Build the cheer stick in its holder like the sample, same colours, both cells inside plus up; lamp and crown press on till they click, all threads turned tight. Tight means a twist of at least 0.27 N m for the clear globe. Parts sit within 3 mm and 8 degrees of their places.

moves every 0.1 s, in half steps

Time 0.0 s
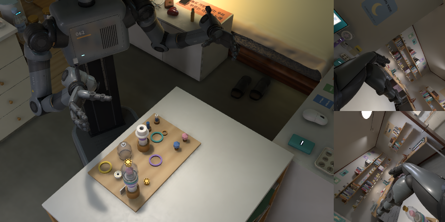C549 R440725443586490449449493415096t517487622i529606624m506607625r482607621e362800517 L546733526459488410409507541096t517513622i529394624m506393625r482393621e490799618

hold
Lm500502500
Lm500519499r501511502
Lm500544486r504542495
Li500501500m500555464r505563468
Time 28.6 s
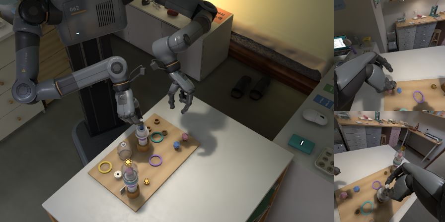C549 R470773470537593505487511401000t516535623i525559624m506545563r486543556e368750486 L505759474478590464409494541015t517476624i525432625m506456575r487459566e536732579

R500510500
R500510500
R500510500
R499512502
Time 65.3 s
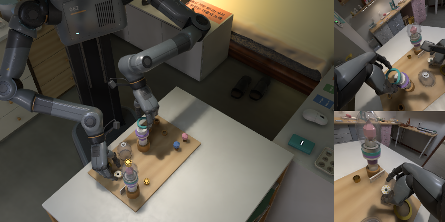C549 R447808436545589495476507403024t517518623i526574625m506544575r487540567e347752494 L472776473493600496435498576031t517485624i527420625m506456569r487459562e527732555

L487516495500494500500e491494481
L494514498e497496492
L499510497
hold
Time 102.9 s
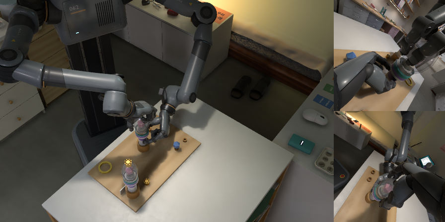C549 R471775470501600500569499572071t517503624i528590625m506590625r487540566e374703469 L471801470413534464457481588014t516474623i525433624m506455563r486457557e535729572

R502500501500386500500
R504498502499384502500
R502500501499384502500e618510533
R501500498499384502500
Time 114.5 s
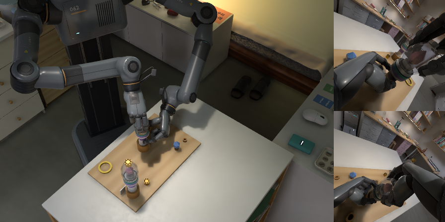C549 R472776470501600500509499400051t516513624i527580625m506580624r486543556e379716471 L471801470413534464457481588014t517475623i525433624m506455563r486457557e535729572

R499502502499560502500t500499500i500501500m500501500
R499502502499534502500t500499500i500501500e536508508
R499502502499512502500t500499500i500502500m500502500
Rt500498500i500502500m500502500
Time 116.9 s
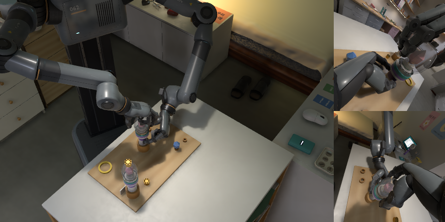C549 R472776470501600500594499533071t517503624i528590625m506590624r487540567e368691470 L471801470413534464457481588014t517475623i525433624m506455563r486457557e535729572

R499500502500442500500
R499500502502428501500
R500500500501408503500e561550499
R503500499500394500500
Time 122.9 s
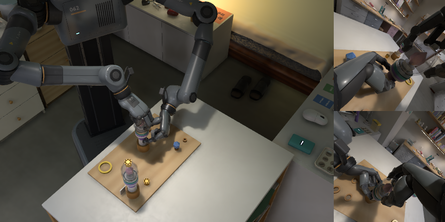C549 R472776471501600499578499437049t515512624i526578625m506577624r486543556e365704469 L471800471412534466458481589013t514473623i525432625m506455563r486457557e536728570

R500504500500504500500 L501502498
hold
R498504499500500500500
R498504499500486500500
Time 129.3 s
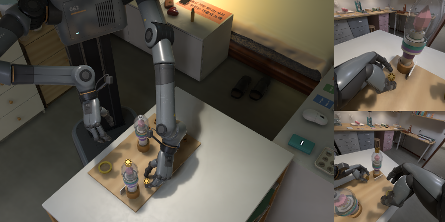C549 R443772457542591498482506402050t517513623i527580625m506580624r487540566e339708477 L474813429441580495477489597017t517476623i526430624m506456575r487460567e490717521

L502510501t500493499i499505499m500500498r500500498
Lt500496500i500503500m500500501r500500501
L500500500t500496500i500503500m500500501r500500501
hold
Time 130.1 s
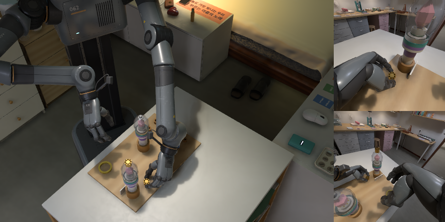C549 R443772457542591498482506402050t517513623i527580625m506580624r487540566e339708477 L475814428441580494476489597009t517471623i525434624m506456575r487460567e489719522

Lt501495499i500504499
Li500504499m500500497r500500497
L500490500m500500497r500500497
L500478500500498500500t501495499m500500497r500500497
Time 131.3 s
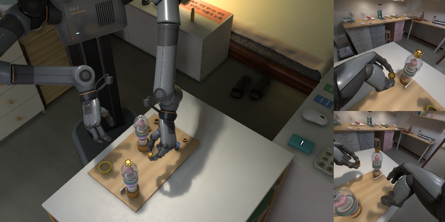C549 R443772457542591498482506402050t517513623i527580625m506580624r487540566e339708477 L480777438445581479451490587007t516469623i525436624m506455564r487458557e498671528

L478432590501474503500t503489497i499511497r500499499
L472444599501474503500e525424566
L470456600502478501500
L469464596502482501500e531458560
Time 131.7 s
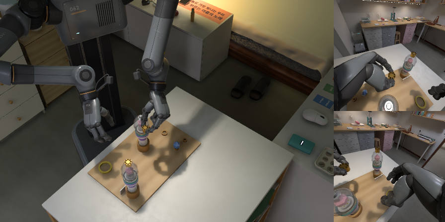C549 R443772458542591498482506402050t517513623i527580625m506580624r487540566e339708477 L475764458450581469435489576007t516469623i525436624m506455563r486457556e503654542

L475474576502486501500e533478550
R500500500 L482484555502490501500e519486534
L488496534e508494516
L492506520500498500500e507502505
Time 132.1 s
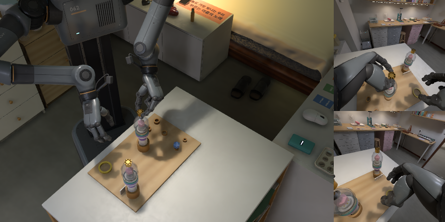C549 R443772458542591498482506402050t517513623i527580625m506580624r487540566e338708478 L472760471453581465430489570007t516469623i525436624m506455563r486457556e509651550

L496512509e505506498
L500512504e504508495
Le503504497
hold
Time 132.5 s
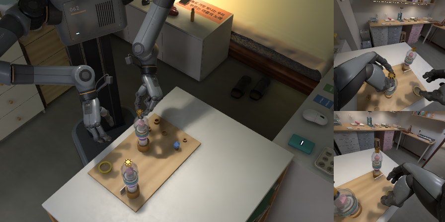C549 R443772457542591498482506402050t517513623i527580625m506580624r487540566e338708478 L471762472453581465429489570007t516469623i525436624m506455563r486457556e510652550

hold
hold
L501502498
L503508499496500498500
L502510501
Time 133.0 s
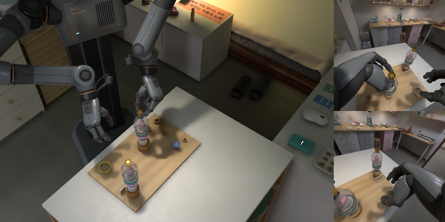C549 R443772457542591498482506402050t517513623i527580625m506580624r487540566e338708478 L471762472453581464429490570007t516469623i525436624m506455563r486457556e510653549

L502510501
L500506500498498499500
L500506500e513514499
L500506500e517516501
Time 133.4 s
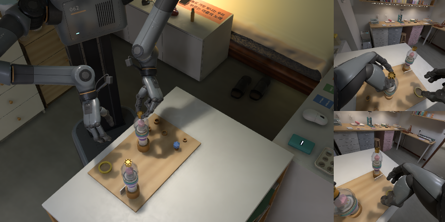C549 R443772457542591498482506402050t517513623i527580625m506580624r487540566e338708478 L471764472454581463429491570007t516469623i525436624m506455563r486457556e512656549

L500506500e516516502
L502506501e514514502
L500506500e509512499
L500504500e503506499
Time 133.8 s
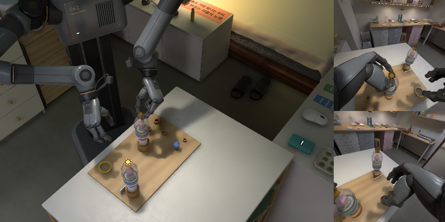C549 R443772457542591498482506402050t517513623i527580625m506580624r487540566e339708478 L471765472454581463429491570007t516469623i525436624m506455563r486457556e515659549

Lt504489497
L500502500
hold
hold
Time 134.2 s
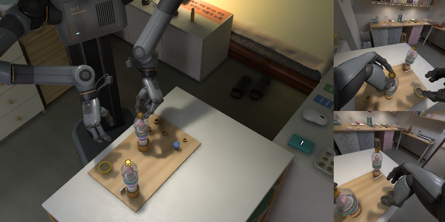C549 R443772457542591498482506402050t517513623i527580625m506580624r487540566e338708477 L471766472454581463429491570007t517469623i525436624m506455563r486457556e515659549

hold
Lt501493499i499508498
Lt500498500i500502500
Lt500501500i500499500
Lt500501500i500498500
Lt500502500i500498500
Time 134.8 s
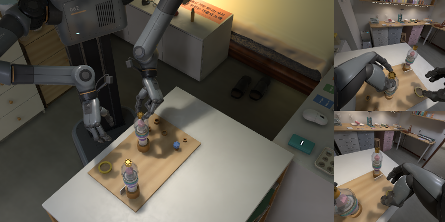C549 R443772457542591498482506402050t517513623i527580625m506580624r487540566e338708477 L471766472454581463429491570010t517471623i525434625m506455563r486457556e515659549

Lt500502500i500498500
hold
hold
Lt500502500m500501504r500501503
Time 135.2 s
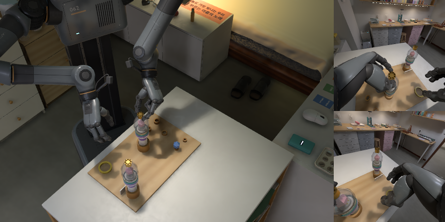C549 R443772457542591498482506402050t517513623i527580625m506580624r487540566e338708477 L471766472454581463429491570012t517472623i525432625m506455563r486457556e515659549

Lt500503500m500501507r500501505
L500496500501500498500i500499500m500502507r500500506
L498488499505502493500t500502500m500500506r500501506
L499478497509502489500t500496500i500503500m500500505r500501506
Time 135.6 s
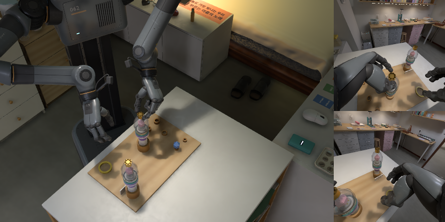C549 R443772457542591498482506402050t517513623i527580625m506580624r487540566e338708477 L472765472455582464429492570015t517475623i525432625m506457571r487458563e513657549

L495472496517500481500i500504500m500499504e450454497
L493470495519500475500i500504500e452460496
L494476493519500475500t500496500i500505500e467476495
L498486495517500479500t500498500i500503500e484494496
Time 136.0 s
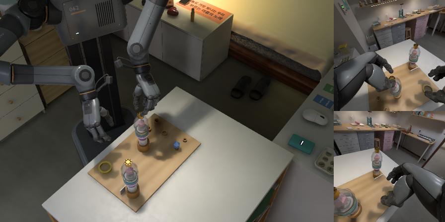C549 R442772457542591498482506402050t517513623i527580625m506580624r487540566e339708477 L471759471471593477428495569007t517470623i525437625m506456575r487459567e504650548

L501494498t500501500i500501500e496500498
L502498501t500499500i500501500
Lt500494499i499507498m500500499r500500499
Lt500498500i500503500m500501500r500501500
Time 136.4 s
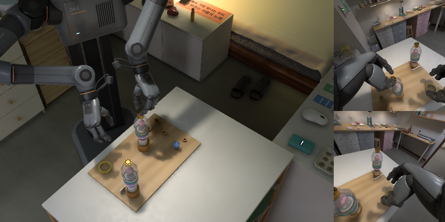C549 R443772457542591498482506402050t517513623i527580625m506580624r487540566e338708477 L472759471474594480428495569002t517467623i525441624m506456575r487459566e504649548

Lt500496500i500504500m500500501
Lm500500501
L500500500t500497500i500504500
Lt500497500i500504500
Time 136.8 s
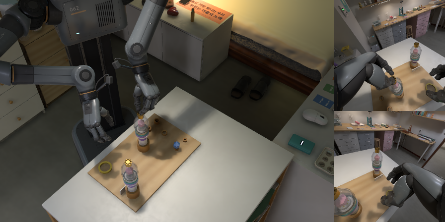C549 R443772457542591498482506402050t517513623i527580625m506580624r487540566e338708478 L471759471474594480428495569000t517465623i524444625m506456575r487460567e504650548

Lt500497500i500504500
Lt500497500i500504500
Lt500497500i500504500
Lt500497500
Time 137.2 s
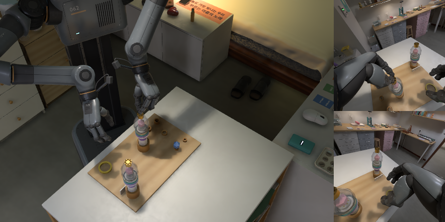C549 R443772457542591498482506402050t517513623i527580625m506580624r487540566e338708478 L471759471474594479428495569000t517462623i524448625m506456575r487460567e504650548

Lt500496500i500502500
Lt500498500i500504499m500500499
Lt501492497i499510496m500500497r500499498
Lt500495498i499506498r500500497
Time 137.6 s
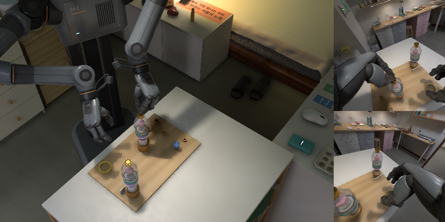C549 R443772457542591498482506402050t517513623i527580625m506580624r487540566e338708478 L471759471474594479428495569000t517461624i524450625m506456574r487460566e504650548

Li500504499m500500497r500500497
R494500500 L500502500t501496499m500500497r500500497
R476500495 L499506502m500500497
R456500491 L500508504i500503499r500499498
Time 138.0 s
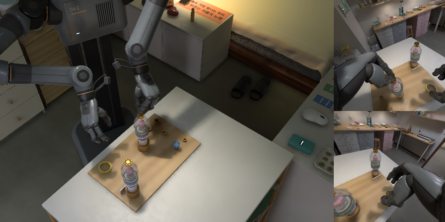C549 R440772457542591498482506402050t517513623i527580625m506580624r487540566e336707479 L472760472474594479428495569000t516461624i524451625m506456570r487460562e504650547

R441500486 L499508502t501496499i500502499r500499499
R436498487 L500508500
R449500488 L500508500t501497499m500500501r500500501
R463500491 L502510501t501497499i500499500
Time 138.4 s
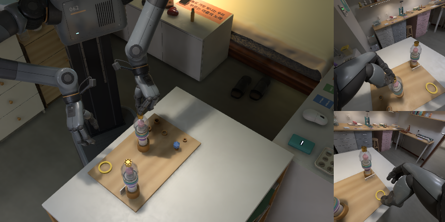C549 R429772454542591498482506402050t517513623i527580625m506580624r487540566e326702486 L471761472474594479428495569000t516461624i524452624m506456570r487459562e504651546

R479500494 L502514501i500499500m500500502r500501502
R489500495 L500518500t501493498i500503499
L500522500503500499500t501488496i499508496m500500499r500500499
L502524501i499509496m500500497r500499498
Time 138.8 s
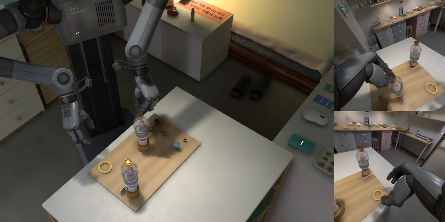C549 R425771454542591498482506402050t517513623i527580625m506580624r487540566e323700488 L471761472474594479428495569000t517460623i524451624m506456571r487459563e504651546

L504528502t502486496i499512495r500500497
L504532502t502487496i499513494m500500497r500500497
Lt501492498i499508497r500499498
Lt501493498i500507497m500500499r500499500
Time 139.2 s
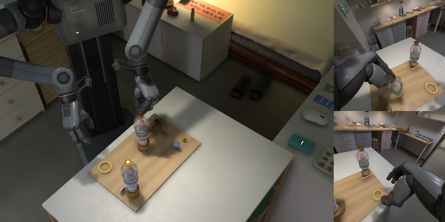C549 R425771454542591497482505402050t517513623i527580625m506580624r487540566e323701488 L471762472474594478428495569000t517459623i524451624m506456567r487459559e504651546

Lm500500501
Lr500500502
Lt500494498m500500502
Li500507497
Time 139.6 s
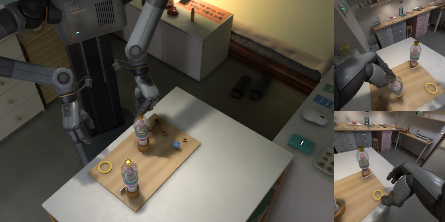C549 R425771454542591497482505402050t517513623i527580625m506580624r487540566e323701488 L471762472473594479428495569000t517459623i524451624m506456569r487458561e504651546

R504504491 Lt500495498i500506497
R505506489 Lt499495498
Lt499496498i499505498
hold
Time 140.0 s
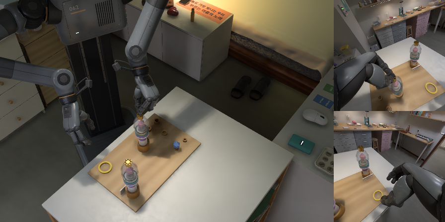C549 R425772453542591498482506402050t517513623i527580625m506580624r487540566e324701487 L471762472473594479428495569000t517460622i524451624m506456569r487458561e504651546

Li500504498
Lt499496499i500503498
Lt499497499
hold
Lt498497499i500502499
Lt498498499i500502499
Li500501499
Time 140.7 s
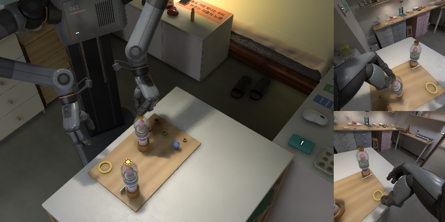C549 R425772453542591498482506402050t517513623i527580625m506580624r487540566e324701487 L471762472473594479428495569000t517461621i524452624m506456569r487458561e504652545

L504524502t498498499i500501499
L504518502t498498499i500500499
R502502494 L502514501t499497500i500502499
L501508503t500496500
L501506503t500495500i500503499
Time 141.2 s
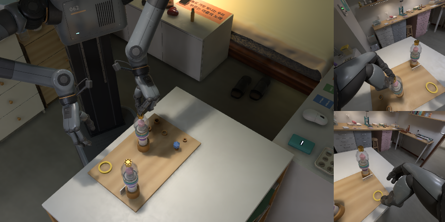C549 R425772453542591498482506402050t517513623i527580625m506580624r487540566e324701487 L471762472474594480428495569000t516462621i524452624m506456569r487458561e504651546

L502504501t501493499i500502499
L502500501t501492498i500504498
L502498501t502491498i500505497m500500499r500500499
L500498500t502489498i499507497m500500498
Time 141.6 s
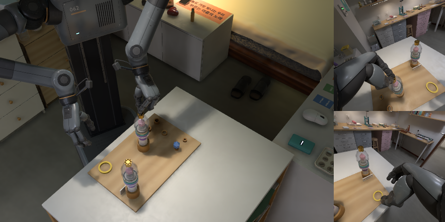C549 R426772453542591498482506402050t517513623i527580625m506580624r487540566e324701487 L471761472474594480428495569000t515461622i523453624m506456569r487458561e504651547

L500494500t502488497i499507497r500500498
L500490500t503487496i500508496m500500498
L502484501t503494498i500502499m500500498r500500498
L510474506497496501500t502503500i501492502m500500501r500500501
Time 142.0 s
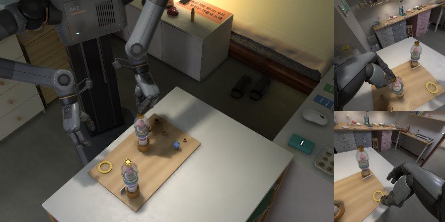C549 R426772452542591498482506402050t517513623i527580625m506580624r487540566e324701487 L472760472474595480428495569000t514460623i523453624m506456567r487458560e504650548

L527470513497490503500t501518501i502477503m500500506r500501505e531494534
L556486527496480505500t501528501i503470501e555512544
Re503494499 L582508538495472507500m500500506r500501505e573528549
L588520543493470506500m500500504r500500504e572536551
